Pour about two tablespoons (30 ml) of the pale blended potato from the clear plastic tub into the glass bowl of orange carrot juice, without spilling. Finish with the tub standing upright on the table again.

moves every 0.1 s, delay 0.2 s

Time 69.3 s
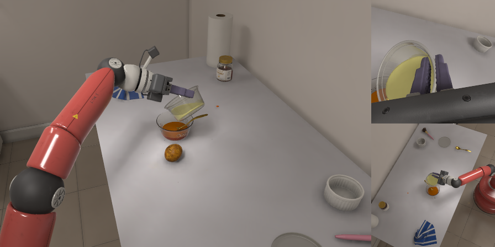C536 R508614450591538517535451420010e429618360

R492502506492500491500
R492502506491500492500
R492502506491500492500
R492502507492500491500
R492501506492500492500
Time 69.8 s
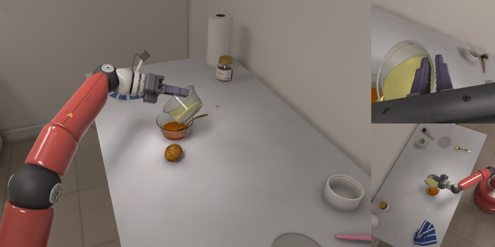C536 R504616454596526511526433430010e425620365

R494500504494500494500
R496499502496500496500
R498498501498500497500
hold
hold
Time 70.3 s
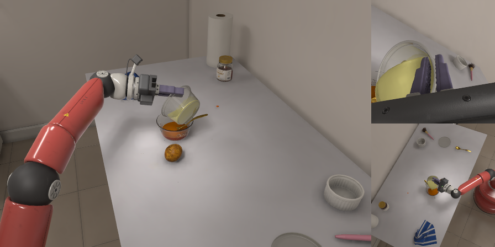C536 R501617457598516509518424438010e424621367

hold
R499499498
hold
hold
hold
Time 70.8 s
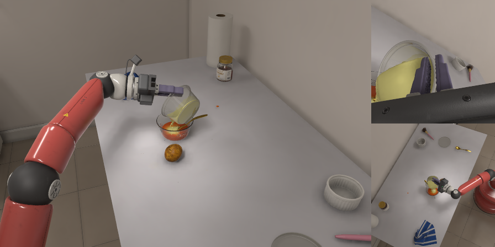C536 R501617457598515509517423438010e423622367

hold
hold
hold
hold
hold
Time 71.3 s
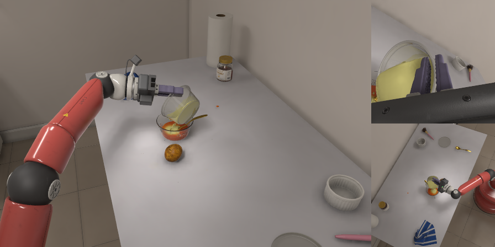C536 R501617457598515509517423438010e423621367

hold
hold
hold
hold
hold
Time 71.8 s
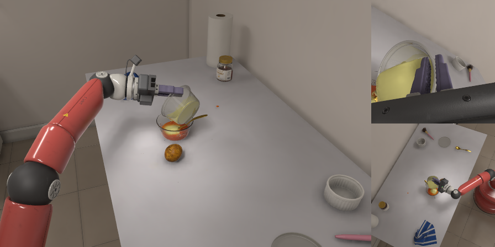C536 R501617457598515509517423438010e423621367

hold
hold
hold
hold
hold
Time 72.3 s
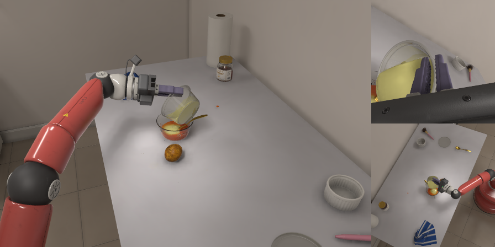C536 R501617457598515509517423438010e423621367

hold
hold
hold
hold
hold
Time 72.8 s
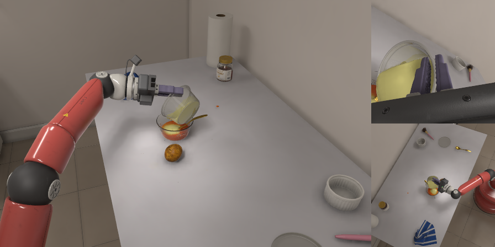C536 R501617457598515509517423438009e423621367

hold
hold
hold
hold
hold
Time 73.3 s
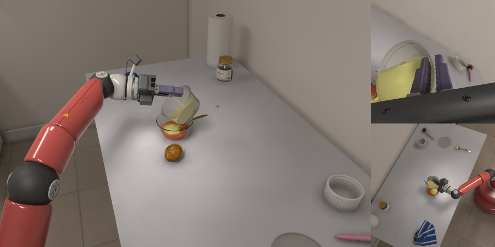C536 R501617457598515509517423438009e423621367

hold
hold
hold
hold
hold
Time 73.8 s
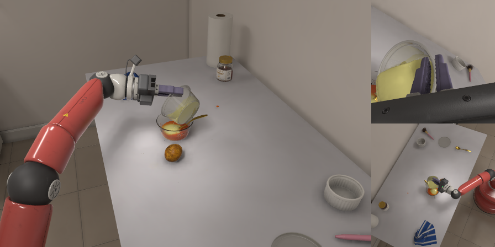C536 R501617457598515509517423438009e423621367

hold
R500498498501500501500
R504498495505500505500
R508497490509500509500
R509495488512500511500
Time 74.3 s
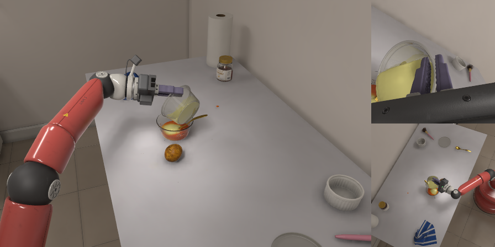C536 R501617457598516509519424438009e424621367

R509494488512500511500
R509494489512500511500
R508495490512500512500
R507497490512500512500
R507499491512500511500
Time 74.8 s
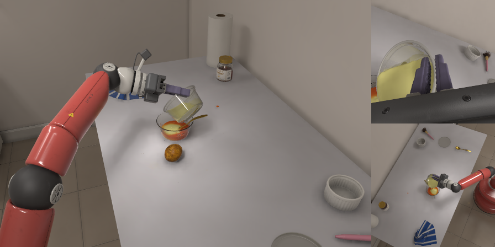C536 R506615452594532514531441425009e427619363

R505500493509500508500
R502500495506500505500
R500500497
R500499498501500501500
hold
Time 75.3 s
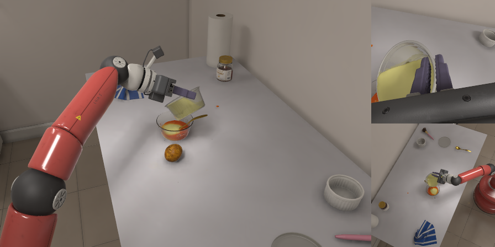C536 R509615449587544520539462416009e430618359

hold
hold
hold
hold
R502499497502500501500
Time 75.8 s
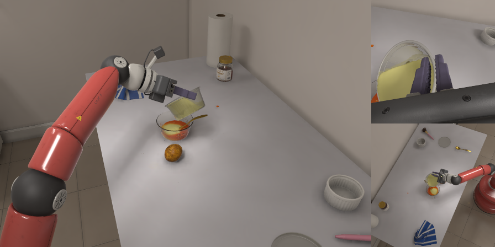C536 R509615449587545521539462416009e430618359

R506499495504500503500
R512499491506500506500
R517500488508501508500
R521502486511501509500
R523504485512501510500
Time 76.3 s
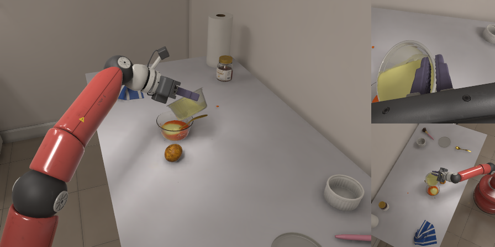C536 R512615447585548523541468414009e432618357

R524505484512502511500
R524506484512502511500
R524508484512503511500
R524509484512503511500
R525511485512503511500
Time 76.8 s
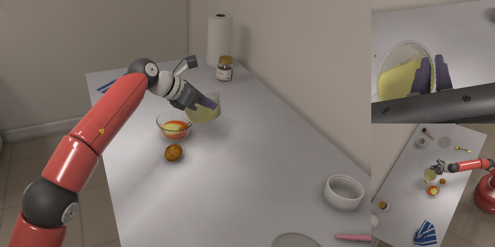C536 R526619439575558532542497409009e441617350

R526513484513503510500
R529514483513504510500
R531515481512505509500
R534518481510506507500
R535520480507506505500
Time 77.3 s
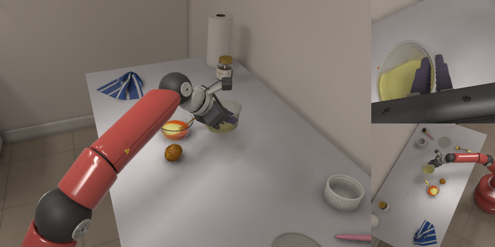C536 R540626431565564541533525409009e450619344

R535524480504506503500
R532528481501505501500
R524534486500504500500
R516536489500503499500
R507531494
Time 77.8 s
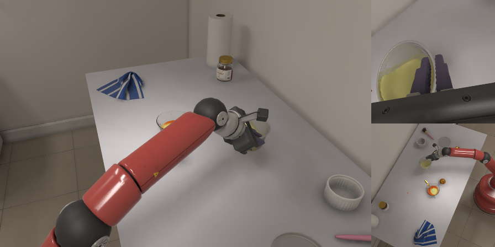C536 R557637423565564541523534409009e457623342

R502521496
R500512498
R500505499
R499501499
hold
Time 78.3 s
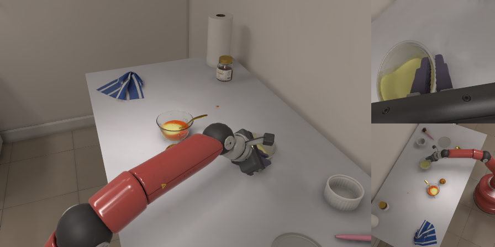C536 R561652420566564539521534408009e457622339

hold
R500500500500500501525
hold
hold
hold
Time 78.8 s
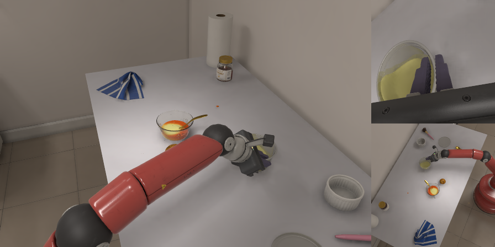C536 R562652420566565539520534408019e458623339

R499498498
R496496496
R492492494
R485484491
R480477488500500499519
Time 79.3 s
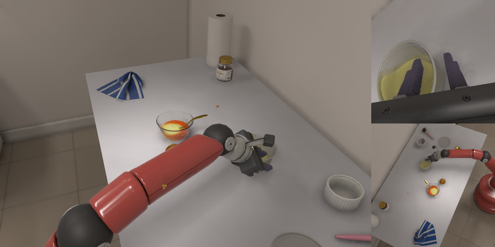C536 R561652420566565539520534408034e457622339

R475471484
R472467483500500500540
R471465483500500501540
R472465483500500501540
R477468485500500500528
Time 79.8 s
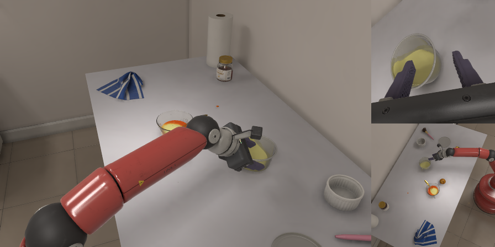C536 R549638413566564539521534408075e444613331

R481472489
R487480492
R491487494
R496493496
R498497498
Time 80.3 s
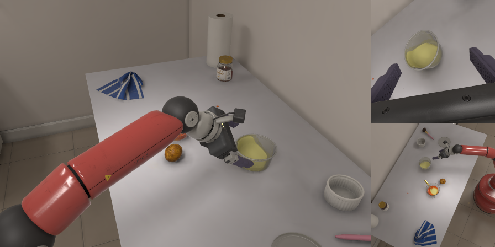C536 R539625407566564539521534408110e437609328

hold
hold
hold
hold
hold
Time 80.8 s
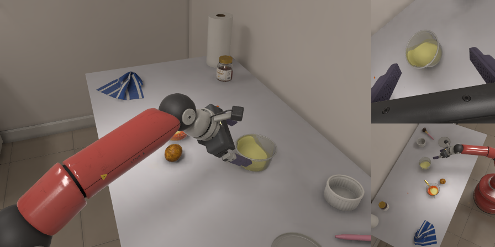C536 R538624406566564539521534408110e436609327

hold
hold
hold
hold
hold
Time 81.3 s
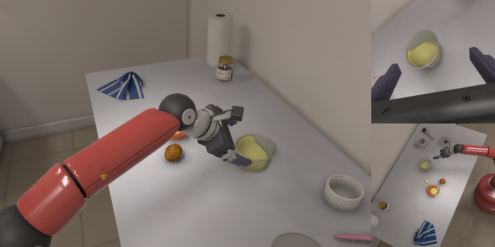C536 R538624406566564539521534408110e436609327

hold
hold
hold
hold
hold
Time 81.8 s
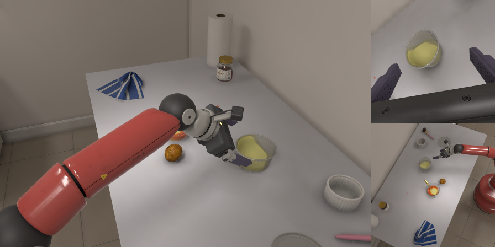C536 R538624406566564539521534408110e436609327

hold
hold
hold
hold
hold
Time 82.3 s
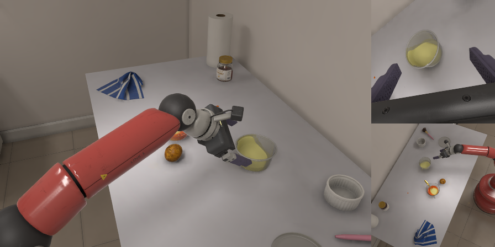C536 R538624406566564539521534408110e436609327

done
